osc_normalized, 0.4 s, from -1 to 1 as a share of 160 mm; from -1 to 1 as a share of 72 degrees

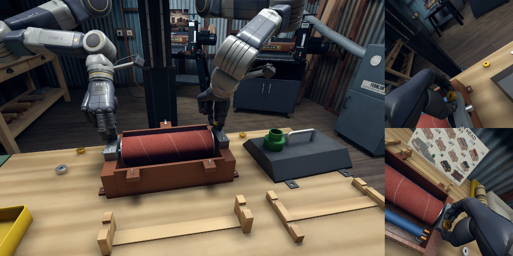R 422 -154 118, 0 0 -100, 100 -3 0, 23, tips 15 28 125, 24 66 126, 5 67 125, -10 43 56, -22 42 51. L 426 144 118, 1 1 -100, 100 7 1, 23, tips 16 -28 124, 25 -67 126, 6 -66 126, -10 -43 56, -22 -42 50. Base. Camera 936 -27 397, -86 16 -48, 19 98 0

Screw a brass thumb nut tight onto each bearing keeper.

[-0.002, -0.003, 0.001, 0.005, -0.005, 0.462, 0.39, 0.002, -0.012, 0.000, 0.000, 0.011, 0.001, 0.000, 0.003, 0.001, 0.001, -0.014, 0.014, 0.000, 0.000, 0.000, -0.004, 0.008, 0.006, 0.000, 0.003, 0.467, 0.41, -0.007, 0.007, 0.000, -0.005, -0.005, 0.001, 0.000, -0.008, -0.002, 0.001, 0.015, 0.026, -0.004, 0.001, 0.017, 0.000, 0.000, 0.000]
